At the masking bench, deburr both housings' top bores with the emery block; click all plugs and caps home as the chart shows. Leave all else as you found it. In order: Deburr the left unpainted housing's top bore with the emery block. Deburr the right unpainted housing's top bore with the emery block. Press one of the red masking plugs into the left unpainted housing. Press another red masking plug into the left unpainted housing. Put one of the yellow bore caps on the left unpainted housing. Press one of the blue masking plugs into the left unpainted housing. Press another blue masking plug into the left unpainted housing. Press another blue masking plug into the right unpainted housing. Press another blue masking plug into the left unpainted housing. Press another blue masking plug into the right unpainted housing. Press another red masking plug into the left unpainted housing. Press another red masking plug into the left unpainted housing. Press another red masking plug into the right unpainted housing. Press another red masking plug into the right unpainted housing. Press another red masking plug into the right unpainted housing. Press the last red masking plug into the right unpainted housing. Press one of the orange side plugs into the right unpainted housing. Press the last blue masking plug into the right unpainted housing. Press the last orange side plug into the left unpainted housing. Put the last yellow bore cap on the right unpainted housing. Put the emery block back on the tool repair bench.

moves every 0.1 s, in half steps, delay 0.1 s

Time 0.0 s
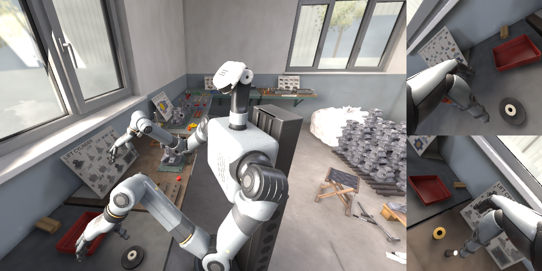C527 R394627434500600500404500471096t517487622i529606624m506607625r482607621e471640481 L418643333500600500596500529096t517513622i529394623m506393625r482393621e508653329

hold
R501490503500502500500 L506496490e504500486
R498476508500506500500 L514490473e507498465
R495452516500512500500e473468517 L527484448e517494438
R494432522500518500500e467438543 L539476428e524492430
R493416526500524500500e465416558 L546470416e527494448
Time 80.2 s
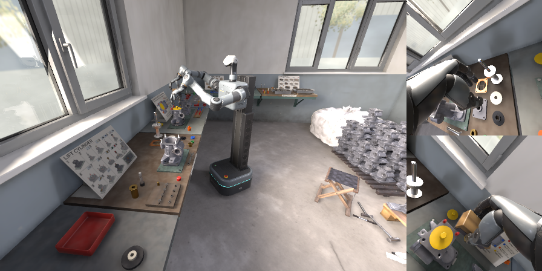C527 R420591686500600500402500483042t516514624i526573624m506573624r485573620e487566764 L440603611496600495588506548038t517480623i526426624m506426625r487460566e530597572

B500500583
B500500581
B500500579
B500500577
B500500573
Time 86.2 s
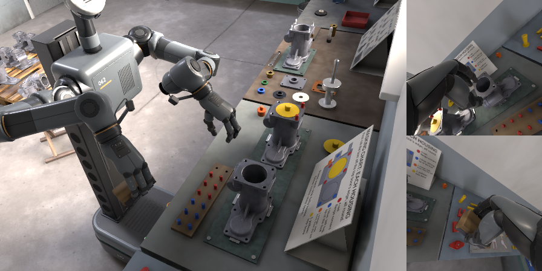C542 R442663385500600500561500421042t516514624i526573624m506573624r485573621e335634413 L500675436506600498418506556038t517480623i526426624m506426625r487460566e493668529

B500500449
L502500502 B500500455
B500500461
R502498502 B500500467
B500500473
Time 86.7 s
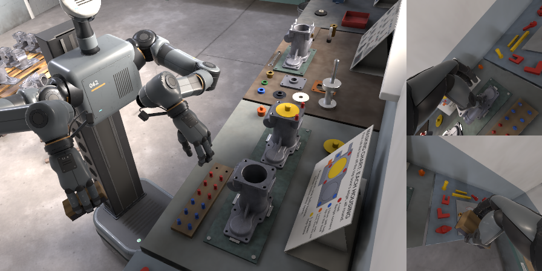C542 R416663376500600500546500411042t516514624i526573624m506573624r485573621e316635421 L482675417506600497429506570038t517480623i526426624m506426625r487460566e491668511

L502500502 B500500480
B500500487
R504498503 L504498503 B500500494
hold
hold
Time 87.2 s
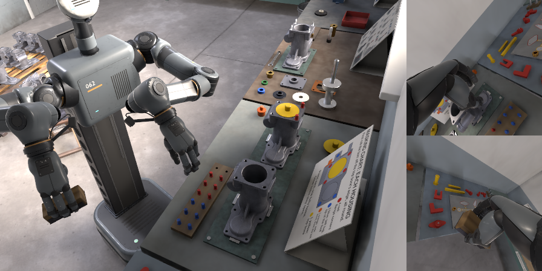C542 R407663375500600500541500409042t516514624i526573624m506573624r485573621e312636423 L476675412506600497433506574038t517480623i526426624m506426625r487460566e491668506

hold
hold
L501516506t500499500m500501500
L504536511t500495500i500504500m500505500
L509560518502494498500
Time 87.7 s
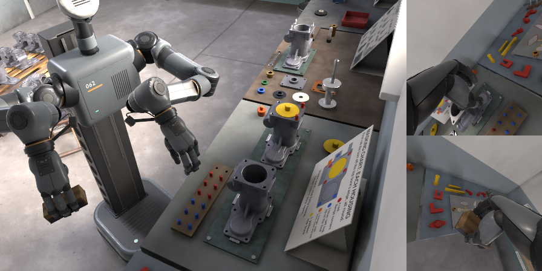C542 R408663375500600500541500409042t516514624i526573624m506573624r485573621e312636423 L476677413506600497433506574037t517480623i526426624m506427625r487460566e491671508

L512578524502490498500t500496500i500504500m500505500
L511590526503486496500t500496500i500504500m500505500
L511594526503484494500t500496500i500504500
L511596526505482495500t500499500i500501500m500501500e501538527
L511596526505482497500t501492498i500504499m500504498r500500499e500534524
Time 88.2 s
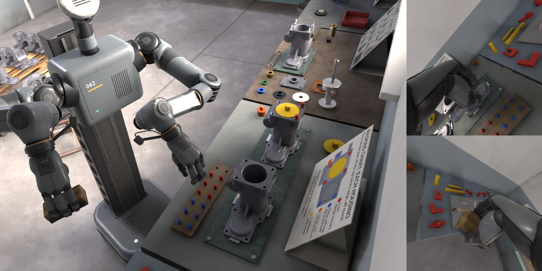C542 R408663375500600500541500409042t516514624i526573624m506573624r485573621e312636423 L479700420509600500425507565023t517473624i525433624m506435625r487460566e492683515

L511594526505482497500t500499500i500501500m500501500r500500501
L511596526505482495500t500494499i500503500m500504499r500500499
L510596526503482494500t499502501i500500501m500498501r500500501
L510592526503484494500
L510584524503486496500t500503501e493526517
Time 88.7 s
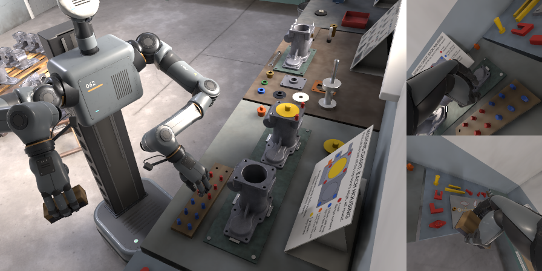C542 R408663375500600500541500409042t516514624i526573624m506573624r485573621e312636423 L482723426512599505416508553016t517468623i525435625m506437624r487460566e490691520

L508574522502490498500
L505556515502494498500
L503538507
L502518502
hold
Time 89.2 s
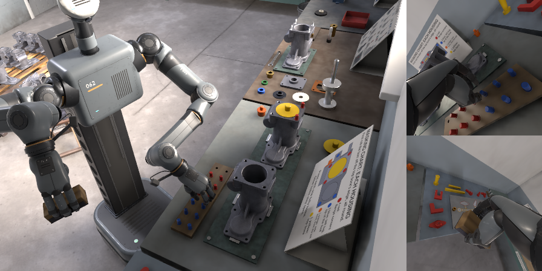C542 R408663375500600500541500409042t516514624i526573624m506573624r485573621e312636423 L484742431514599509412508546020t517471624i525435625m506435625r487460567e488697523

hold
hold
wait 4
L500512500
L500524502t500496500i500504500m500503500
L500530502t500494500i499506500m500505500
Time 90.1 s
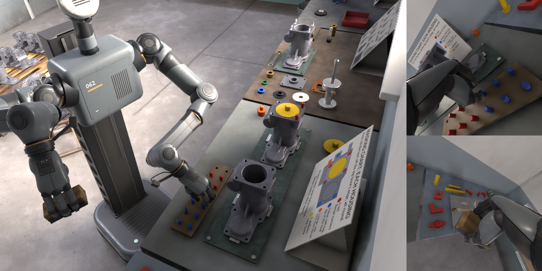C542 R408663375500600500541500409042t516514624i526573624m506573624r485573621e312636423 L484743431514599509412509547020t517471624i525435625m506435625r487460567e488698524

L500526502t500494500i499506500m500505500
L500514502t500495500i499507500m500505500
L500504500t500495500i499507500m500505500
Lt500499500i500502499m500505500
Lt500498499i500504498m500501499
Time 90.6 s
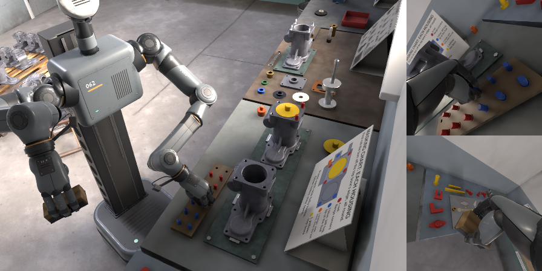C542 R408663375500600500541500409042t516514624i526573624m506573624r485573621e312636423 L484748431514599508412509547006t517465624i524443626m506442625r487460567e487699524

L500498500t501488496i499508497m500504497r500500498
L500482500t502480493i499511497m500507496r500500497
L500458502t502484495i499508498m500505498r500500497e513484498
L503430507500508500500t502487496r500500497e525472507
L508410514500516500500t502488496r500500497e533468518
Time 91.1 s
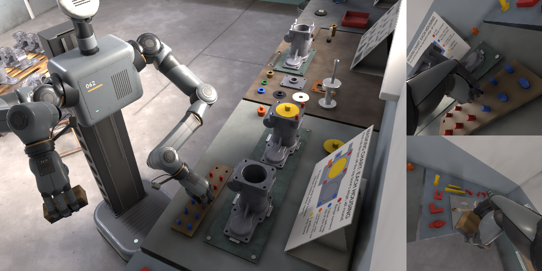C542 R408663375500600500541500409042t516514624i526573624m506573624r485573621e312636423 L484742431514599508412509547003t516463624i524445625m506443624r487460564e490696524

L519404528500522500500r500500497e540466538
L531410542500524500500r500500497e545464557
L543424556500526500500t503487496r500500497e545464577
L553438568500526500500t503486495i499508497m500506497e542464595
L560454574502528500500t503485495r500499498
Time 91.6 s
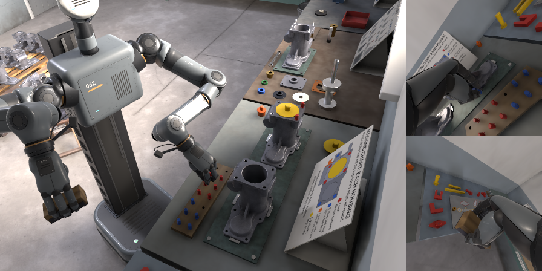C542 R408663375500600500541500409042t516514624i526573624m506573624r485573621e312636423 L492719442516599504425509565003t516463624i524445625m506443624r487460559e501687542

Rt505535491i498483496r501494498 L568462575502528500500
L572470572500530502500t502486495r500499499
L579476569500530502500
L584488566500530500500m500505498r500499499e492440610
Rm500490497r501496499 L584500562500528500500e486434599
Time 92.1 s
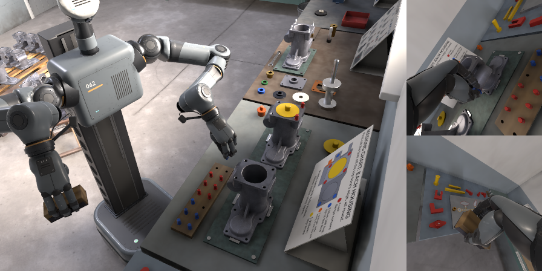C542 R408663375500600500541500409042t518514624i526573625m506573624r485572620e312637423 L509710459516599501443509582003t516463624i524445625m506443624r487458557e504677568

L585518558500528500500
R498500500 L581534555500528500500
L576548552498528500500
Rt502535491 L572562552498526500500
R502498500 L566570551500524500500
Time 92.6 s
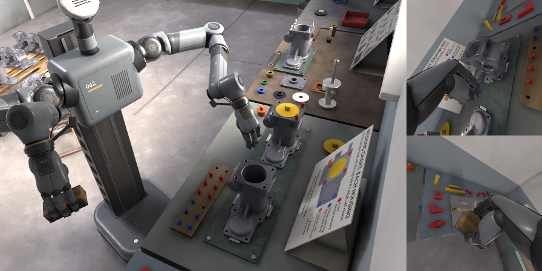C542 R408663375500600500541500409042t518514624i526573625m506573624r485572620e312636424 L533718476516599496470509595003t516463624i524445625m506443624r486458557e499663589

L559574545500522500500
R500500500 L545570534500518500500
L532564526500514500500
L516552515500508500500
L503542505
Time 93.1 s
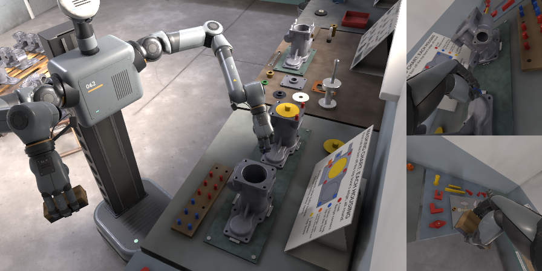C542 R408663375500600500541500409042t517514624i526573625m506573624r485572620e312637423 L545735485514599493486509599003t516463624i524445625m506443624r486458557e499664589

L498522500
L500506500
hold
hold
Rt501535491 L496502499498500498500t503483494i499510496m500507497
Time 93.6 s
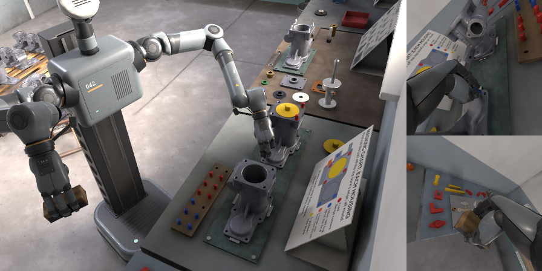C542 R408663375500600500541500409042t517514624i526573625m506573624r485572620e312637423 L545741486514599493487509599003t516463624i524445625m506443624r486458557e499667589

L494504499496500497500t504475490i499514494m500510495
L494508501t505474489m500511495
L496510501i499514494
L498512502
L500512500
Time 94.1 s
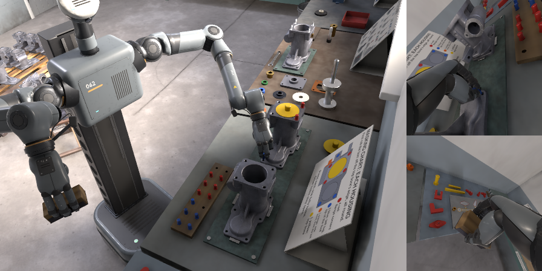C542 R408663375500600500541500409042t516514624i526573625m506573624r485573620e312637423 L544743486516598491487511599002t517463623i524445625m506443624r486458557e498669589

L502510498
L502510498
L502512498
L500518500
hold
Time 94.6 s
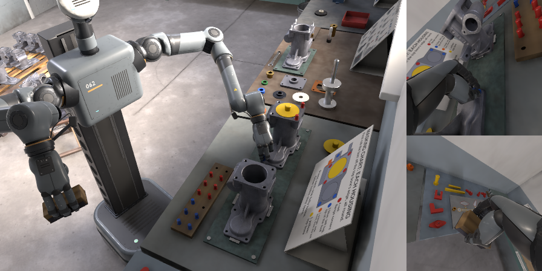C542 R408663375500600500541500409042t516514624i526573625m506573624r485573620e312637423 L544746486515598492487510599002t517463623i524445625m506443624r486458557e498670589

L500508500
R500500498 L500508498
hold
hold
L500516498
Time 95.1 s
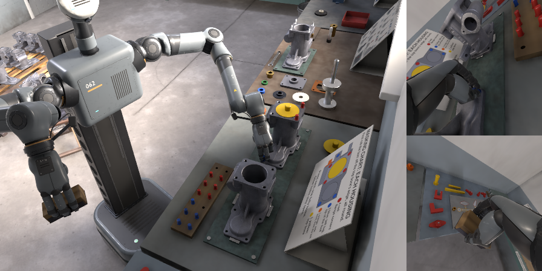C542 R407663375500600500541500409042t516514624i526573625m506573624r485573620e312636424 L544746486516598491487511599002t517463623i524445625m506444624r486458557e498671588

L500524498
L500532500
L500538500t503474489i499514494m500511494r500499500
hold
Rt504535491i498483496r501496499
